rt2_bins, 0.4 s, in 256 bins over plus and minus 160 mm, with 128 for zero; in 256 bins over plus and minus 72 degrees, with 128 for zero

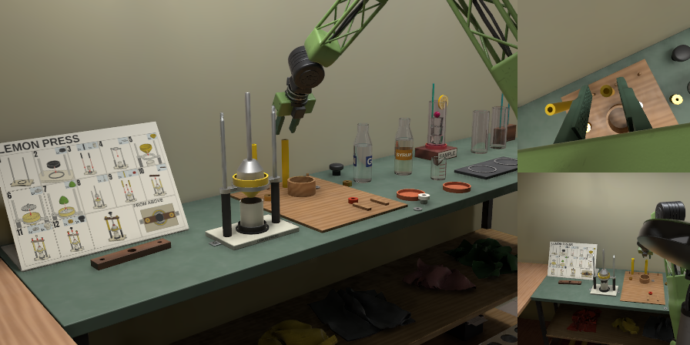R 833 -335 179, 37 -43 -82, -76 -65 0, 40. Base. Camera 395 1438 536, 27 -93 -25, -96 -27 -3

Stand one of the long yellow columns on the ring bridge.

0 128 128 114 128 128 128 158 128 128 128
